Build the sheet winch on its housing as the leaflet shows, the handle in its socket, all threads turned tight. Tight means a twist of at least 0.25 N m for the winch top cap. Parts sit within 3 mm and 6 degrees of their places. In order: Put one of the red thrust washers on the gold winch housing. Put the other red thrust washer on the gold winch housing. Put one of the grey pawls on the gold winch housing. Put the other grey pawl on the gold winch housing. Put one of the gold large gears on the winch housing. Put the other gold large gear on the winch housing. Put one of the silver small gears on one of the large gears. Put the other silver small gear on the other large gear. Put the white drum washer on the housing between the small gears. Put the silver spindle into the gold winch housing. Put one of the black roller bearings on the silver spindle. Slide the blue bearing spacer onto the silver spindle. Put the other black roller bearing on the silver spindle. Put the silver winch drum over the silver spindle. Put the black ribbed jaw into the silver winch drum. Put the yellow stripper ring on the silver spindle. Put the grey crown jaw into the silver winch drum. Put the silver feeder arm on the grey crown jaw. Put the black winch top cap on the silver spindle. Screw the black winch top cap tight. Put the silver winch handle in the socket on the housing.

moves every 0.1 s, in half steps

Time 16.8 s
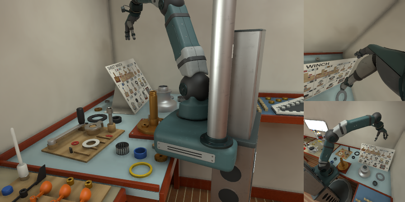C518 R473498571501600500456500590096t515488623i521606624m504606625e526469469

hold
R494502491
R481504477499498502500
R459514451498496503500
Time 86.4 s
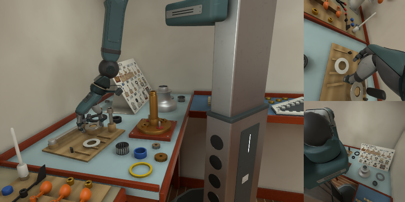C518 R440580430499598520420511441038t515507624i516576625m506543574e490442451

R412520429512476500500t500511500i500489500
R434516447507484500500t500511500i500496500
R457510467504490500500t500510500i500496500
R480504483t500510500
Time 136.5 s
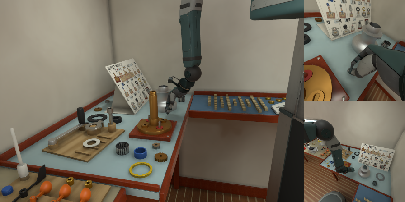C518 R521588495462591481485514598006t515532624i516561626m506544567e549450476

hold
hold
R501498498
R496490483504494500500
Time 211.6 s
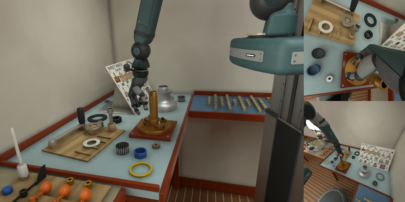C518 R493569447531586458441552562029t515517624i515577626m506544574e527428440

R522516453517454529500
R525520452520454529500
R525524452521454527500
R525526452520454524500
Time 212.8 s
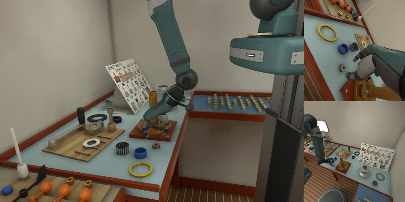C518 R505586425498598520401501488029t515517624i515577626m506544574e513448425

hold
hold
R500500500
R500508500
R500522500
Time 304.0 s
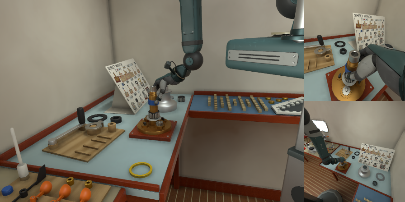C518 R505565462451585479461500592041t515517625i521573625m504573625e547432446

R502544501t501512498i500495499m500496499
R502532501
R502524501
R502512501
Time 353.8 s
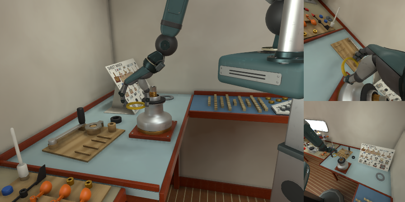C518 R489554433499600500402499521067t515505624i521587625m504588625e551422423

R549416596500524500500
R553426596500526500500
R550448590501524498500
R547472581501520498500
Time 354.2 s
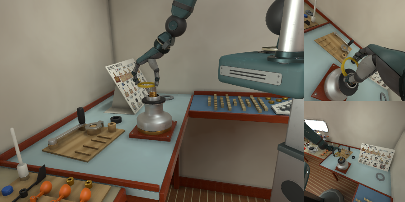C518 R499540451498600500407499538067t515505624i521587625m504588625e568412427

R534498566501516498500
R523518550500512500500
R514542534500508500500
R509558524500506500500
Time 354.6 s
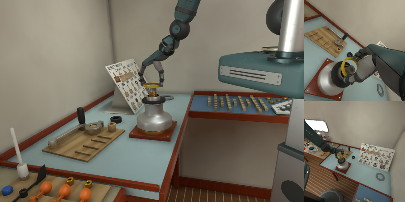C518 R504545460499600500411499545067t515505624i521587625m504588625e568413432

R505554515
R503538507
R502518501
hold
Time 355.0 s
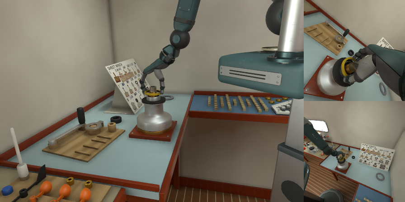C518 R504552461499600500411499546067t515505624i521587625m504588625e561418436

hold
R502500501
hold
hold
R499500502
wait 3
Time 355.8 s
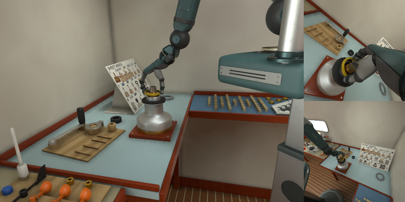C518 R504552462499600501411499546067t515505624i521587625m504588625e561418436

R503508499
R503516499
R500516500
R500512500
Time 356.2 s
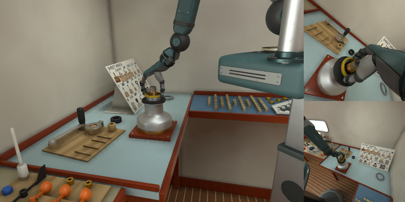C518 R504555462499600501411499546067t515505624i521587625m504588625e559420437

R500508500
hold
hold
hold
R503504499
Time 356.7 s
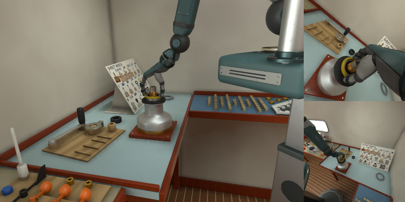C518 R504556461499600501411499546067t515505624i521587625m504588625e558421438

R502508501
R500512500
R500510500
R500506500
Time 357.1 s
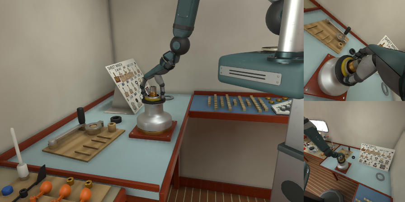C518 R504558461499600501411499546067t515505624i521587625m504588625e557422438

hold
hold
Rt501511500i500493500
Rt500504500i500498500m500499500
Rt500499500i500501500m500501500
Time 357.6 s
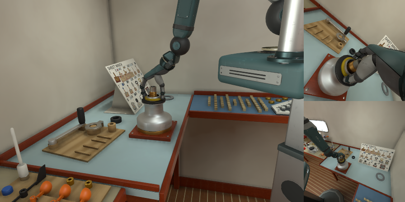C518 R504558461499600501411499546069t515504624i521588625m504588625e557422439

Rt500497500i500503500m500503500
Rt500495500i500505500m500505500
Rt500492500i500509500m500508500
Rt500495500i500507500
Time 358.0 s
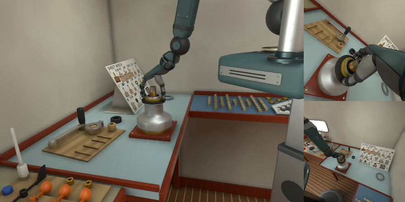C518 R504558461499600501411499546083t515497624i521596626m504595625e557422439

Ri500503500
R502498501500500500500m500501500
R501486506
R502474515500502500500t500494500i500506500m500506500
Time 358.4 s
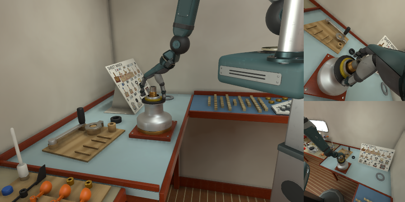C518 R504557462499600501411499546086t515496624i521597626m504597625e558421438

R505472538500508500500t500485496i500516495m500516496
R507480565498516499500t500486495i500514495m500515496
R510498593498522499500t500490496i500508496
R514514610500524500500t500496498i500505497
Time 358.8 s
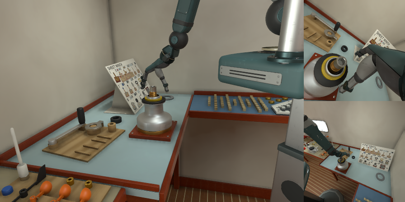C518 R506554477500600500418500557096t515481620i521609623m504613622e562420442

R520524620501524498500i500504497
R524526628501524498500i500504497
R529530628501524498500i500504497
R530532627500524500500i500504497
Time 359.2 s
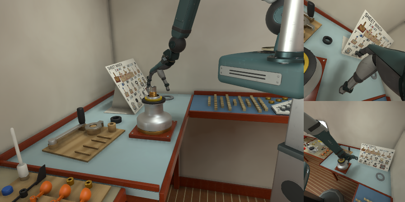C518 R510560502501600500429501570096t515481619i521609623m504613622e562427455

R531534625500524500500i500504497
R532536628500522500500i500504497
R530538627500520500500i500504497
R529538624502518501500i500504497
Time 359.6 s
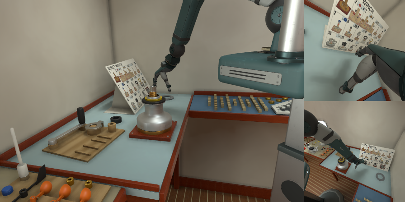C518 R516567527501600498441502581096t515481619i521609623m504613622e563438468

R527540625502516501500
R524540625502516501500
R521540626502514501500
R519542625504512500500
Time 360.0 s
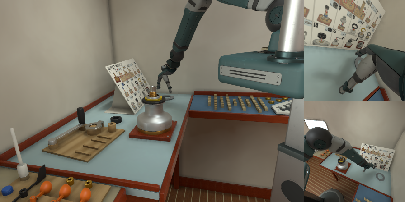C518 R520575553501600499450501587096t515481619i521609623m504613622e566453480

R516542623504512500500
R514542622503512502500
R516540618505510503500
R515536608506510501500
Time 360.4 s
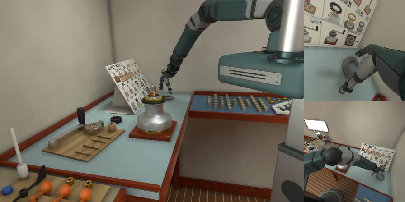C518 R524584578500600500457500590096t515481619i521609623m504613622e569475489

R513528581
R511518551503504502500
R505508526
hold
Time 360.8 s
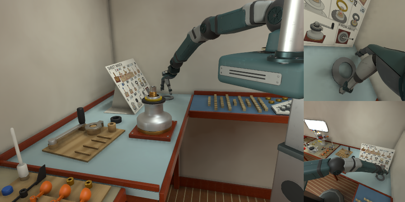C518 R525587587499600502460498592096t515481619i521609623m504613622e572492491

hold
R500502500500500500500
hold
hold
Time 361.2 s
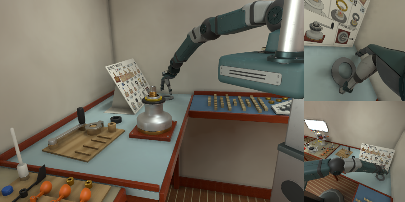C518 R525587587499600502460498592096t515481619i521609623m504613622e572492491

hold
hold
hold
R499500497
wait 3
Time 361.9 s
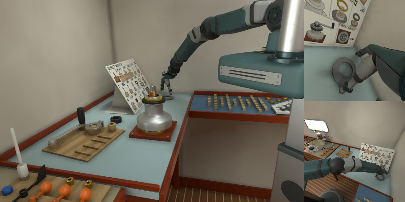C518 R525587587499600502460498592096t515481619i521609623m504613622e572492491

R500514500
R500528500
R501538498
R500536500
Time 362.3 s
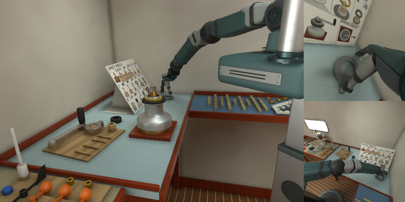C518 R525592587499600502460498592096t515481619i521609623m504613622e572497490

R500532500
R500526500
R500514500
hold
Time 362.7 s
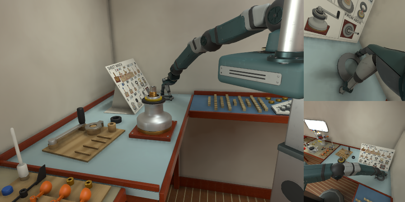C518 R525597587499600502460498592096t515480619i521609623m504613621e572505489

Ri501504497
Rt500507504i501493503m500495503
hold
Rt500507503i500494502m500495503
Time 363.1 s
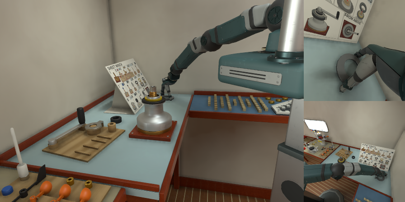C518 R525597587499600502460498592096t515484622i521603625m504610624e572505489

Rt500507503i500495501m500494502
Ri500498500m500494501
Rt500502501i500503499m500494501
hold
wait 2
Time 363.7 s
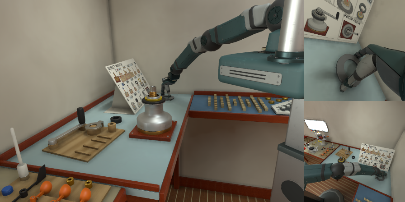C518 R525597587499600503460497591096t515485622i521602625m504607625e572504489

Rt500504501m500501500
Rt500509503i500498501m500499501
Rt500514504i500494502m500497501
R501506498m500496501
Ri499492502m500494501
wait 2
Rt501512503m500497501
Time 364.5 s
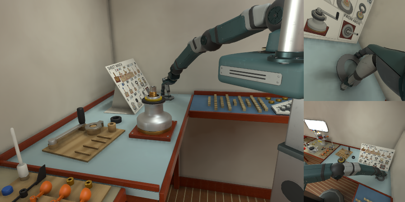C518 R525597587499600503460497591096t515488623i521601626m504605625e572504489

R501508498
hold
R501508498i500493502
Rt500512503
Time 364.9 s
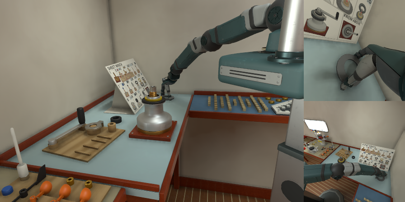C518 R525597587499600503460497591096t515488623i521601626m504604626e572505489

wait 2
Rt500514503i500491502
R501506498t500515503i500490502m500497500
Rt501516504
Rt501519504i499485502m500494500
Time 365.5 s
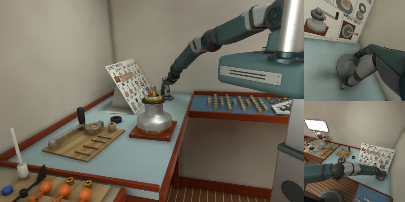C518 R525597588499600503460497591096t515489623i522602626m504603625e572505489

hold
Rt501521504i499483502m500494501
hold
hold
R500496496
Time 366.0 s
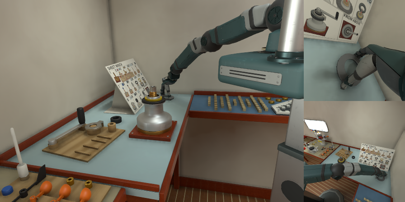C518 R525597588499600502460497591096t515490624i522601625m504602625e572505489

R499482490
R495466481500498500500
R494454468
R490450444500496500500
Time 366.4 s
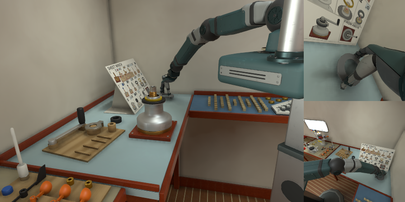C518 R524591584499600502459497591096t515490624i522601625m504602626e571490491

R487450422500492500500t501521504i498482502
R485446399498490499500
R482444385498488499500
R479440379498488499500
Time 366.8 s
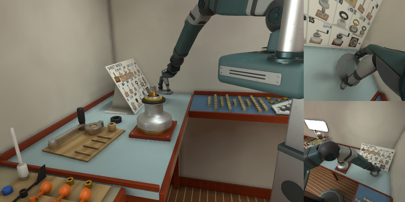C518 R521580564499600503453497588096t515489624i521601625m504601626e567464486

R480438377498486499500
R479436379498486499500
R477436378498486499500
R476436379498484499500
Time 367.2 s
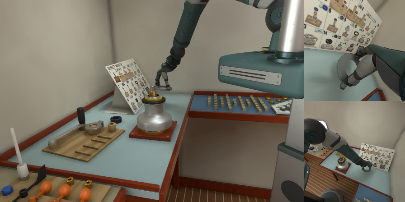C518 R517567539498600503444497583096t515489624i521601625m504601626e565443474

R476436379498484499500
R477436378498482499500
R475436377498482499500t499521504i500482503
R476440375498480499500
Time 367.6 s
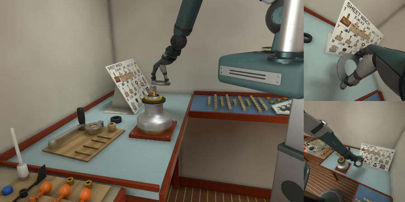C518 R513553515498600503434497575096t515489624i521601625m504601626e566427459

R474444374498478499500
R474450371498476499500
R472456370498474499500
R474470371498474499500
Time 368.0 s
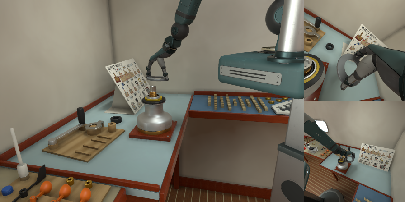C518 R509543489498600503422497563096t514489623i522600625m504601626e570416443

R475482377498474499500
R478498395498478499500t502521504i498482502
R482514416497482501500
R486538439497488501500
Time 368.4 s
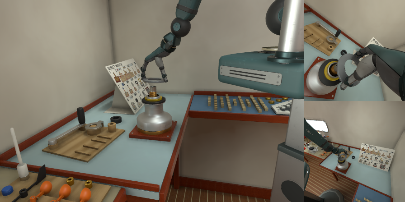C518 R505542468498600502413497550096t515489623i521600625m504601626e570413434

R490554459498492499500
R495552478
R496536491500498500500
R499518497
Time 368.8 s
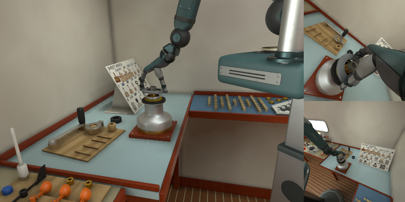C518 R504552462498600501411498546096t515489623i521600625m504601626e562418436

hold
hold
hold
R498506499
R499512497
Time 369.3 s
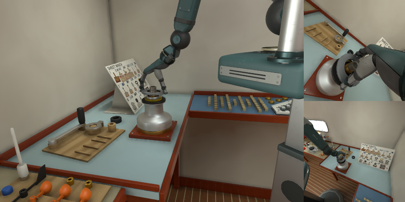C518 R504553462498600501411498546096t515489623i521600625m504601626e561419437

R499514497
R499512497
R501510498
R500506500
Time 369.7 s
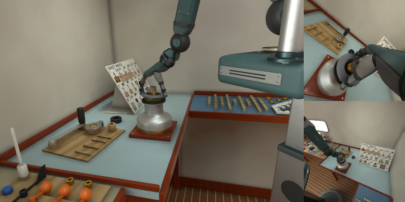C518 R504555461498600501411498546096t515489623i521600625m504601626e559420438

R500504500
hold
R501500498500500500500
hold
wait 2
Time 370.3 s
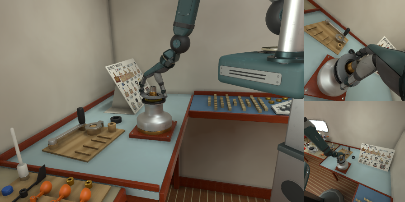C518 R504556462498600501411498546096t515489623i521600625m504601626e558421438

R500502500t500520504i499481503m500497500
hold
hold
hold
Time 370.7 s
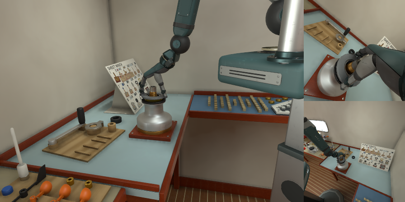C518 R504556462498600501411498546096t515489623i521600626m504601626e558421438

Rt500510503i500491502m500498500
Rt501500500i500501500m500501500
Rt500498499i500502500m500502500
Rt500496498i500503499m500504500
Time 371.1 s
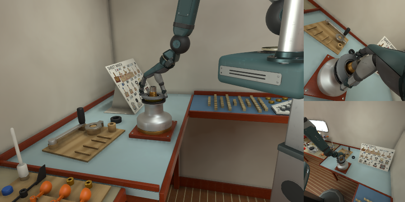C518 R504556461498600501411498546096t515487623i521603625m504602626e558421438

Rt500492496i500508496m500509497
Rt500496498i500508496
Rt500499499i500509496
Rt501501500
